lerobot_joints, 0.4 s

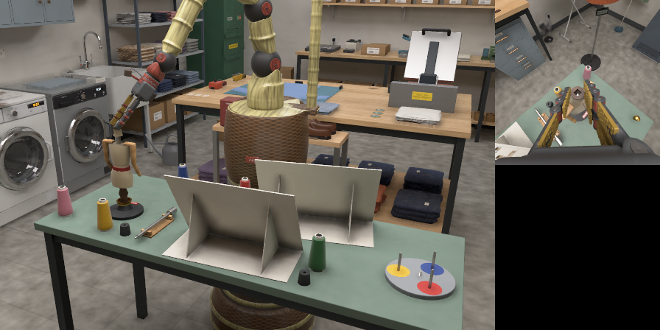R joints 34 12 25 111 -127 12 -42, 543 -398 355, 43 -49 -76, -75 -67 1, 28. Torso joints 371. Base. Camera 1934 560 805, -89 -30 -35, -32 95 1
{"j1.pos": 33.9, "j2.pos": 12.1, "j3.pos": 24.5, "j4.pos": 111.0, "j5.pos": -127.1, "j6.pos": 11.9, "j7.pos": -41.6, "grip.pos": 21, "t1.pos": 371.3, "forward.pos": 0.0, "left.pos": 0.0, "turn_left.pos": 0.0}

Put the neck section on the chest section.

{"j1.pos": 33.9, "j2.pos": 12.0, "j3.pos": 26.1, "j4.pos": 110.1, "j5.pos": -128.6, "j6.pos": 12.2, "j7.pos": -40.0, "grip.pos": 14, "t1.pos": 371.3, "forward.pos": 0.1, "left.pos": 0.1, "turn_left.pos": 0.0}
